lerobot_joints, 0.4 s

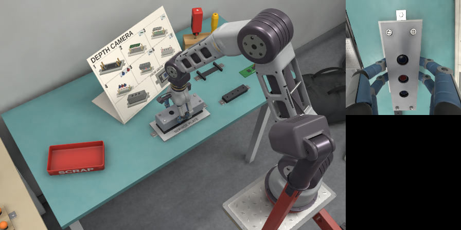R joints -14 27 114 0 39 15, 786 123 57, 1 0 -100, 100 -1 1, 51, tips 19 -34 146, 18 33 146, -18 34 146, -18 -34 146. Torso joints 333. Camera 92 653 1150, 50 -36 -79, -59 -81 0
{"j1.pos": -14.3, "j2.pos": 26.5, "j3.pos": 114.4, "j4.pos": 0.1, "j5.pos": 38.7, "j6.pos": 15.0, "grip.pos": 40, "thumb_x.pos": 18.5, "thumb_y.pos": -33.7, "thumb_z.pos": 146.1, "index_x.pos": 18.4, "index_y.pos": 33.3, "index_z.pos": 146.1, "middle_x.pos": -18.4, "middle_y.pos": 33.6, "middle_z.pos": 146.2, "ring_x.pos": -18.4, "ring_y.pos": -33.5, "ring_z.pos": 146.1, "t1.pos": 332.8}

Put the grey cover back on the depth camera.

{"j1.pos": -14.3, "j2.pos": 26.8, "j3.pos": 114.6, "j4.pos": 0.0, "j5.pos": 38.2, "j6.pos": 15.1, "grip.pos": 29, "thumb_x.pos": 18.5, "thumb_y.pos": -1.3, "thumb_z.pos": 134.5, "index_x.pos": 18.4, "index_y.pos": -11.0, "index_z.pos": 126.9, "middle_x.pos": -18.4, "middle_y.pos": -10.9, "middle_z.pos": 126.7, "ring_x.pos": -18.4, "ring_y.pos": 11.2, "ring_z.pos": 126.5, "t1.pos": 332.9}
